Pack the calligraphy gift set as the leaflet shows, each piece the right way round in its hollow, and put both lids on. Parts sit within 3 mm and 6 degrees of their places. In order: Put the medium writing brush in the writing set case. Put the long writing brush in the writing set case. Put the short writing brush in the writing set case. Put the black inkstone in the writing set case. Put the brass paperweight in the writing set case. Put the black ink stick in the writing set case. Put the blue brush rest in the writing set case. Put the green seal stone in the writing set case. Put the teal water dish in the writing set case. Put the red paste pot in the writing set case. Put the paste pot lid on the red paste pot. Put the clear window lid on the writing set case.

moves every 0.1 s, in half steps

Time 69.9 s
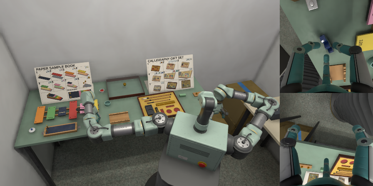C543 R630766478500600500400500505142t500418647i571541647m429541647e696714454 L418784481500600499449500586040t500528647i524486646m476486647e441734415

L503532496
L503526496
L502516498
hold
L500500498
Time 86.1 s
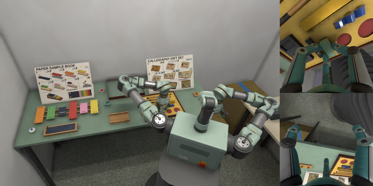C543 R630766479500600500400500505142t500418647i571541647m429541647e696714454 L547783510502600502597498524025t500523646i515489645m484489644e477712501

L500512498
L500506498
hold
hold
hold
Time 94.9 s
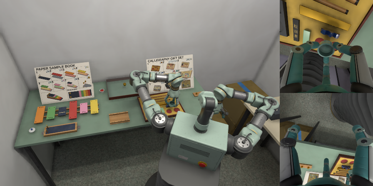C543 R630766479500600500400500505142t500418647i571541647m429541647e695714454 L568772516499600500547500589044t500529646i526485646m474485646e496709511

L586518485
L554528491500496498500
L525532494
L507524497500498498500
hold
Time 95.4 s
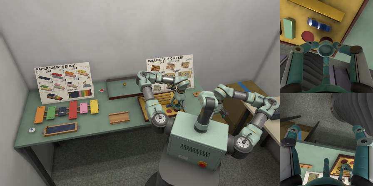C543 R630766478500600500400500505142t500418647i571541647m429541647e695714454 L577778515500600500544500590044t500529646i526485646m474485646e507713516

L500502498
hold
hold
L500506498
L500514498502500500500
L498522498
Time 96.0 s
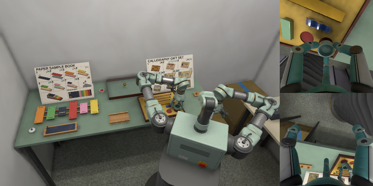C543 R630766478500600500400500505142t500418647i571541647m429541647e696714454 L577779515500600501544499590044t500529646i526485646m474485646e507714516

L500524498
L500524498
L500522498
L500518498
L498514498
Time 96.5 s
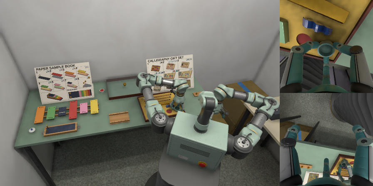C543 R630766478500600500400500505142t500418647i571541647m429541647e696714454 L577785515500600501544499590044t500528646i526485646m474484646e507717517

hold
hold
hold
hold
L500498498500500502500t500498500i496502499m503502499
Lt500499500i499500500m501500500
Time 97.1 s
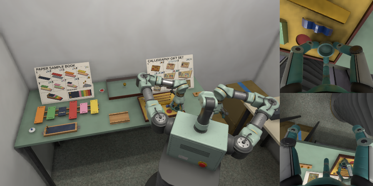C543 R630766478500600500400500505142t500418647i571541647m429541647e696714454 L577785515499600501544499590044t500529646i527485646m474484646e507718517

Lt500501500i501499500m499499500
Lt500503500i502499500m497498500
Lt500503500i503498500m497498500
Li502499500m497498500
hold
hold
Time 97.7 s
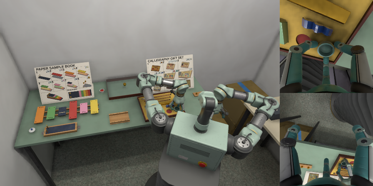C543 R630766478500600500400500505142t500418647i571541647m429541647e696714454 L577785515499600501544500590051t500532647i530483647m471482646e508718517

R511498496 L500484498m498499501
R532498493 L498458498500500498500
R559498488 L481436503t500501500m499500500
R580498485 L453428512t500502500
R592498484 L421438523500502500500
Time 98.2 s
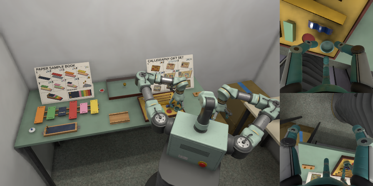C543 R638766477500600500400500505142t500418647i571541647m429541647e701714448 L574778516500600501544499590053t500533647i530483647m470482647e504713515

R594498484 L395458530
R590498485 L380478536500504500500t500501500
R579498487 L373490539
R567498489 L371494539
R552498491 L371496539498502502500
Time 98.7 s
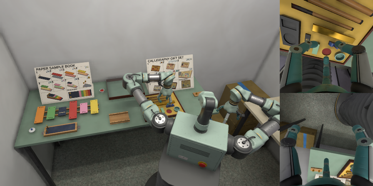C543 R656766475500600500400500505142t500418647i571541647m429541647e712714432 L550772523500600501546499589054t500535647i530483647m470482646e482711504

R538498492 L371498539
L371498539500502502500
L371498539500502500500
L371498539500504500500
L371498539e450508449
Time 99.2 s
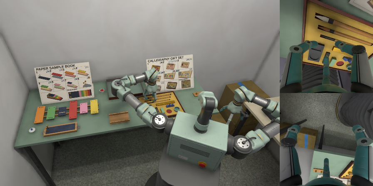C543 R661766474500600500400500505142t500418647i571541647m429541647e714713428 L523772532501600500547500588054t500535647i530483647m470482646e465714491

L373498539
L376496537502502502500
L382498536502502502500
L391498532
L406498528502502500500
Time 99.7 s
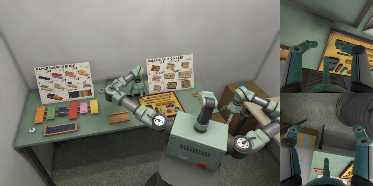C543 R661766474500600500400500505142t500418647i571541647m429541647e714713428 L497773540500600500549500587054t500535647i530483647m470482646e457717482

L423496521
L440496516
L460496509500502502500
L479496504
hold
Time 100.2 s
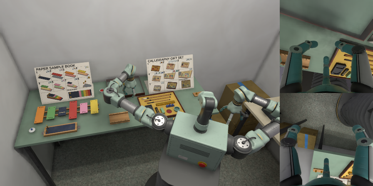C543 R661766474500600500400500505142t500418647i571541647m429541647e714713428 L484773543500600500550500587054t500535647i530483647m470482646e455718479

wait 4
R503498496
hold
hold
R503498496
hold
hold
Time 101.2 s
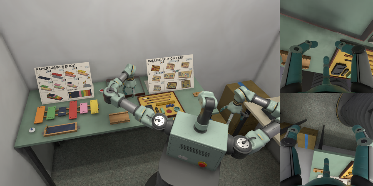C543 R661766474500600500400500505142t500418647i571541647m429541647e714713428 L484772544500600500550500587054t500535647i530483647m470482646e455718479

B499502499
B495509496
B490519491
B485530487
B480539483
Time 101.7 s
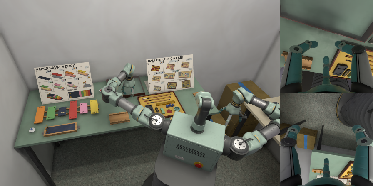C543 R656766471499600500400499507142t500418647i571541647m429541647e707713424 L481772545499600500552501585054t500535647i530483647m470482646e449718481

B476546480
B474552477
B472557475
B470559474
B470560474
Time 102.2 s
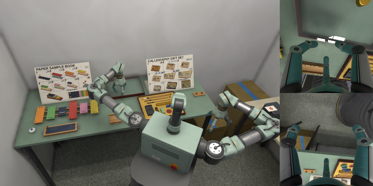C543 R630766462500600500401500516142t500418647i571541647m429541647e677713410 L461772551500600500559500581054t500535647i530483647m470482646e425718490

B471559474
B472556476
B474550478
B478543481
R505498497500500500500 B482535484
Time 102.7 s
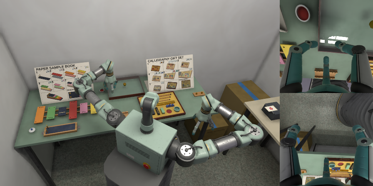C543 R603766455500600500403500524142t500418647i571541647m429541647e646714399 L442773558500600500566500575054t500535647i530483647m470482646e402718501

B486526488
B491516493
hold
hold
R505500497
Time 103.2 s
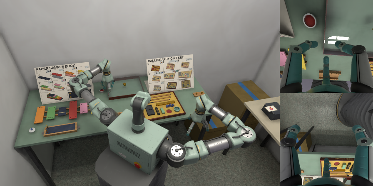C543 R596766454500600500404500526142t500418647i571541647m429541647e637713397 L438772560500600500567500574054t500535647i530483647m470482646e396718504

hold
hold
hold
hold
hold
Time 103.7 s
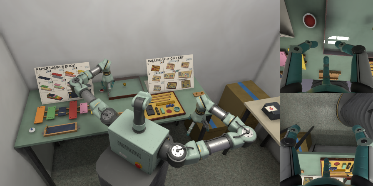C543 R596766454500600500404500526142t500418647i571541647m429541647e637713397 L438773560500600500567500574054t500535647i530483647m470482646e396718503

hold
hold
hold
L496496499t500499500i499501500
L477496514500502500500t500498500i497502500m502502500
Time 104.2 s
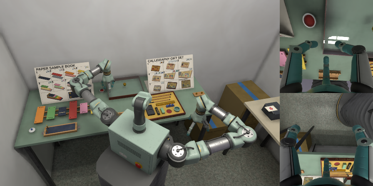C543 R596766454500600500404500526142t500418647i571541647m429541647e637713397 L438772560500600500567500574054t500535647i530483647m470482646e396718504

L454498533500504500500t500494499i493504498m506504499
L428502550500506500500t500499500i498501500m501501500
L416508561500508500500t500495499i495503499m505503499
L421522557t500501501i503499501m499499501
L435536546502506500500
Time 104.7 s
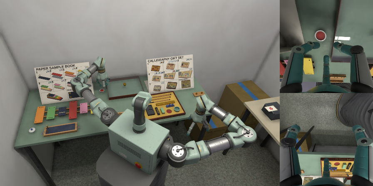C543 R596766454500600500404500526142t500418647i571541647m429541647e637713397 L424774570500600499570500571043t500530646i525486646m474485646e397718505

L459546527i503498501
L482546511502504500500t500501500
L496530501
hold
hold
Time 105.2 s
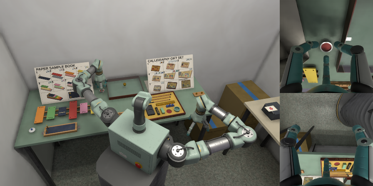C543 R596766454500600500404500526142t500418647i571541647m429541647e637713397 L419783574500600499572500569048t500532647i528484647m472484647e399720506

hold
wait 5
L499498494
L500502490
L502506488
L502510490
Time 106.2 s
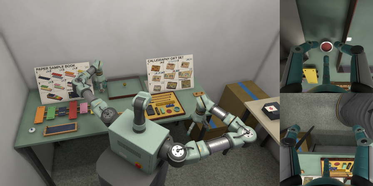C543 R596766454500600500404500526142t500418647i571541647m429541647e637713397 L419783573500600500572500569048t500532647i528484647m472484647e398720506

L501516492
L501522494
L501522496
L501518496
hold
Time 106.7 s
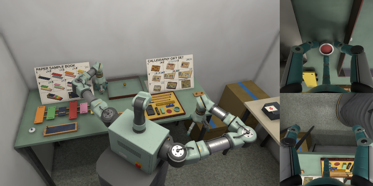C543 R596766454500600500404500526142t500418647i571541647m429541647e637713397 L419788572500600500572500569048t500532647i528484647m472484647e397722505

hold
hold
L500496498
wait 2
Lt500494500i495503500m505503500
hold
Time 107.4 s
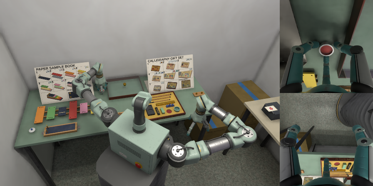C543 R596766454500600500404500526142t500418647i571541647m429541647e637713397 L420789572500600500572500569043t500529647i526485647m474485647e397722505

Lt500494500i495503500m505503500
Lt500498499i498501499m502502499
Lt500496498i495503497m505503497
hold
L501482496t500495498i494503498m506504498
L501454496t500495499i495503499
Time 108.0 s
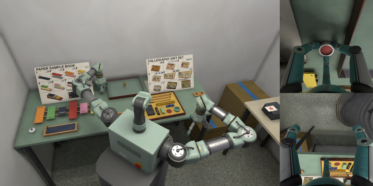C543 R596766454500600500404500526142t500418647i571541647m429541647e637713397 L419789572500600500572500569038t500527646i523487646m476486646e397722505

L514426488
L538410478
L571418466
L597440454t500495498i494504498m506504498
L617466445t500494498m507504498e518480513
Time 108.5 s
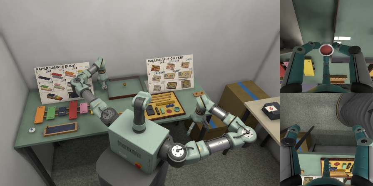C543 R596766454500600500404500526142t500418647i571541647m429541647e637713397 L429774568500600500572500569038t500527647i523487646m476486646e397719505

L624484440
L626492439
L628496439i493504497m507505497
L628498439
L628496439
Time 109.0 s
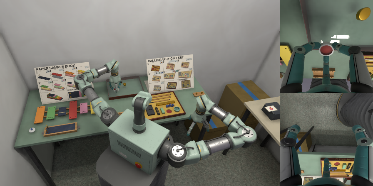C543 R596766454500600500404500526142t500418647i571541647m429541647e637713397 L453772558500600500572500569038t500526647i523487646m477486647e403715510

L628496439i493504498
L628496439
L628496439
L628498439e592484544
L628496439
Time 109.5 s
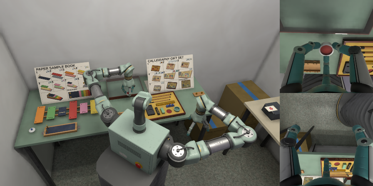C543 R596766454500600500404500526142t500418647i571541647m429541647e637713397 L483772545500600500572500569038t500526647i523487647m477486646e418713518

L626498439
L626496439
L628498439
L628496439
L628498439500500500500
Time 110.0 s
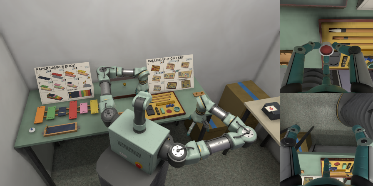C543 R596766454500600500404500526142t500418647i571541647m429541647e637713397 L510772533500600500572500569038t500526647i523487647m477486646e440711526

L626496441
L626498441
L626498441
L626496439
L624498440
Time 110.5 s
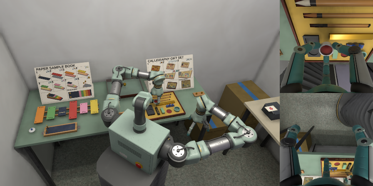C543 R596766454500600500404500526142t500418647i571541647m429541647e637713397 L538772521499600500572501569038t500526647i523487647m477486646e468710527

L619500444
L606506449
L588514459
L562524470
L533532483
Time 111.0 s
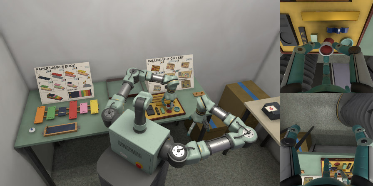C543 R596766454500600500404500526142t500418647i571541647m429541647e637713397 L558774512499600500572501569038t500526647i523487647m477486646e490712522

L511530494
L498518498
hold
hold
hold
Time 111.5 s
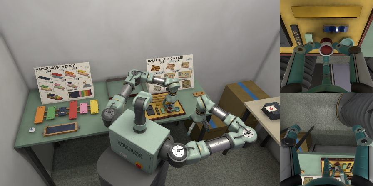C543 R596766454500600500404500526142t500418647i571541647m429541647e637713397 L561779510500600500572500569038t500526647i523487647m477486646e492715522

hold
hold
L496498501
hold
hold
L496498499
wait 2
L496506499
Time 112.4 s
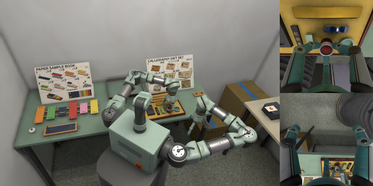C543 R596766454500600500404500526142t500418647i571541647m429541647e637713397 L561779511500600500572500569038t500526647i523487647m477486646e491715522

L496512499
L496520499502500500500
L498520500
L498520500
L498518500
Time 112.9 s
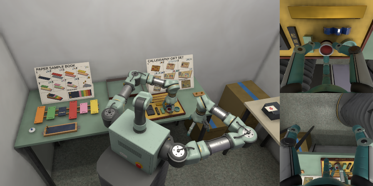C543 R596766454500600500404500526142t500418647i571541647m429541647e637713397 L561783511500600501572500569038t500526647i523487647m477486646e492717523

L498516500
L498512500
hold
hold
hold
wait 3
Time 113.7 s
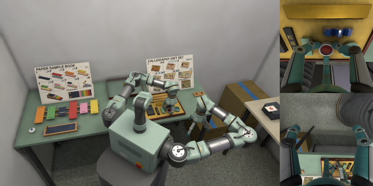C543 R596766454500600500404500526142t500418647i571541647m429541647e637713397 L561785511499600501572500569038t500527647i523487647m477486646e492719523

hold
Lt500497499i496502499m503502499
L498498498t500499500i499500500m501500500
Lt500502500i501499500m499499500
Lt500503500i503499500m498499500
Lt500503500i503498500m497499500
hold
L496498499m497499500
Li502499500m498499500
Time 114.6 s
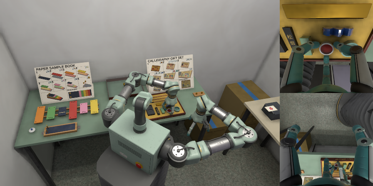C543 R596766454500600500404500526142t500418647i571541647m429541647e637713397 L561785511499600501572500569045t500531647i526485647m473485646e492719523

L494482499i502499500
L492454501
L469432501m501500500
L435426501
L399440499
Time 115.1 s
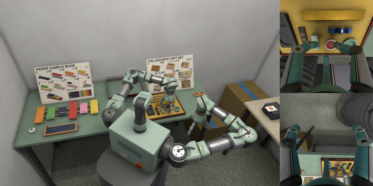C543 R596766454500600500404500526142t500418647i571541647m429541647e637713397 L557777511500600501572500569047t500531647i527485647m473484646e488713524

L372462500i499500500
L360480500498500500500
L356492501
L356496501
L356498499
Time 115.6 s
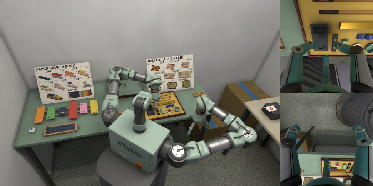C543 R596766454500600500404500526142t500418647i571541647m429541647e637713397 L526772511501600501572499569046t500531647i527485647m474484646e460711528

L356498499
L356498499
L356498499
L356498499
L356498499
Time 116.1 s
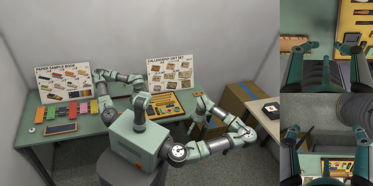C543 R596766454500600500404500526142t500418647i571541647m429541647e637713397 L496772511500600500572499569046t500531647i527485647m474484646e429712523

L356498499
L356498499
L356498499
L356498497
L358498498
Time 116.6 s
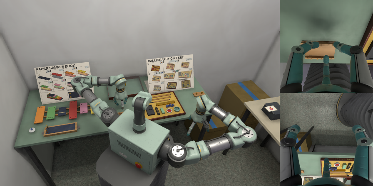C543 R596766454500600500404500526142t500418647i571541647m429541647e637713397 L465772511501600500572499569046t500531647i527485647m474484646e398718506

L358498498
L358498500
L358498500
L358498500e433550381
L356498497
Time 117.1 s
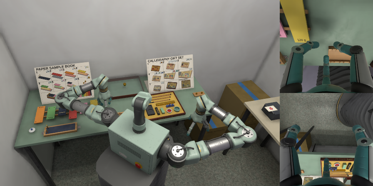C543 R596766454500600500404500526142t500418647i571541647m429541647e637713397 L438772511501600500572499569046t500531647i527485647m474484646e377730479

L358496500
L356496499
L356496499500500502500e469494397
L356496499e476490406
L356496499e482486418
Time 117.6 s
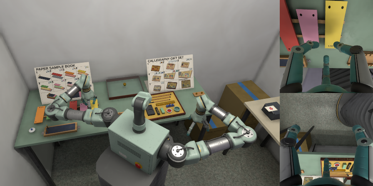C543 R596766454500600500404500526142t500418647i571541647m429541647e637713397 L405773511501600500572500570046t500531647i527485647m474484646e369732455

L358496500e487480433
L358496500e492480444
L358496500
L356496497
L356498497
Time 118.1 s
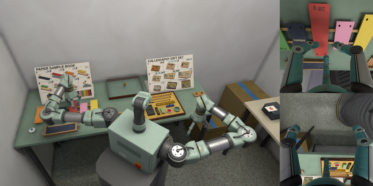C543 R596766454500600500404500526142t500418647i571541647m429541647e637713397 L374772511501600499572500569046t500531647i527485647m474484646e367728443

L357498495e498480489
L358496489
L361496480
L366496464
L372496445e500486486
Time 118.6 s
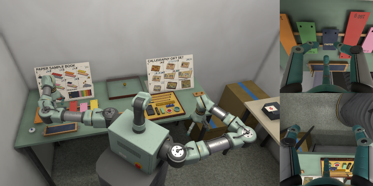C543 R596766454500600500404500526142t500418647i571541647m429541647e637713397 L345772507501600499572500569046t500531647i527485647m474484646e367723441

L381496424
L393498406502500500500
L403498394
L412496385e503492446
L421496385e502492454
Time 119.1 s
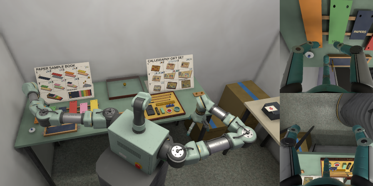C543 R596766454500600500404500526142t500418647i571541647m429541647e637713397 L323772486501600500572499569046t500531647i527485647m474484646e367720434

L426496388e503494460
L435498397500500502500e501496470
L444496411
L455498429
L467498447
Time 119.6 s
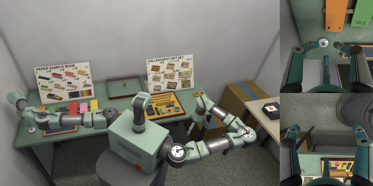C543 R596766454500600500404500526142t500418647i571541647m429541647e637713397 L311772467500600500572500569046t500531647i527485647m474484646e368719427

L478498466
L487496480
hold
hold
L500498498
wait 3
L503498496
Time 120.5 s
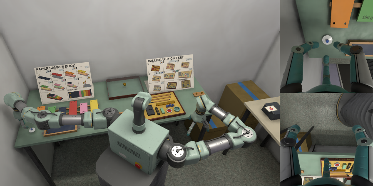C543 R596766454500600500404500526142t500418647i571541647m429541647e637713397 L309772464500600500572500569046t500531647i527485647m474484646e368718427

L505498497
hold
hold
hold
Lt500501500i501500500m499500500
Lt500508502i507496502m493496502
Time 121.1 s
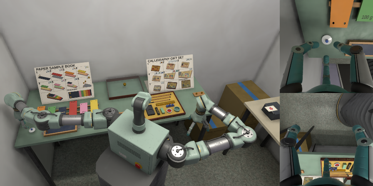C543 R596766454500600500404500526142t500418647i571541647m429541647e637713397 L309773464500600500572500569047t500531647i527484647m473484646e368718426

Lt500520504i521488505m479488505
Lt500541502i534480502m469482503
Lt500542497i536479497m467481498
Lt500526496m474485495
Lt500513496
